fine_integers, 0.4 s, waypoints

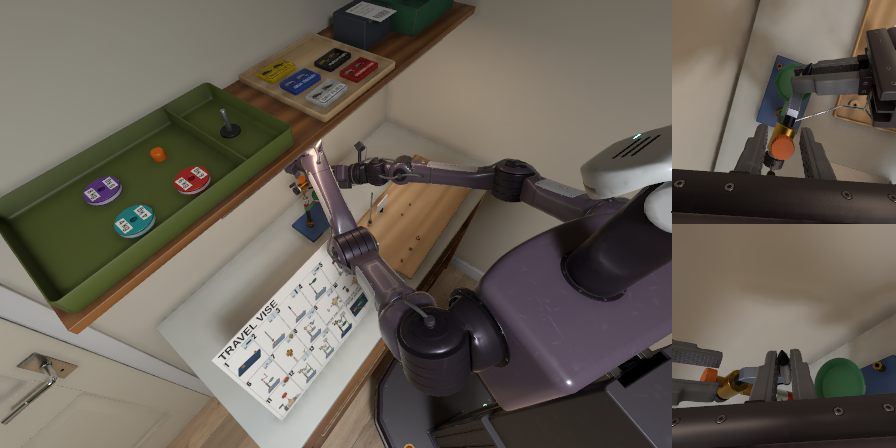R 735 163 217, 64 68 -35, 29 -64 -71, 12. L 709 226 267, 13 -16 -98, -78 -63 0, 33. Base. Camera 15 390 988, 55 -20 -81, -41 -91 -5
73452,16306,21673,-20579,497,-9504,1236,70907,22569,26738,27442,-13110,2887,3328,0,0,0

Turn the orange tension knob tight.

73454,16269,21699,-20559,505,-9497,22,71287,23165,26750,31160,-1786,3184,3328,-1,-4,-1
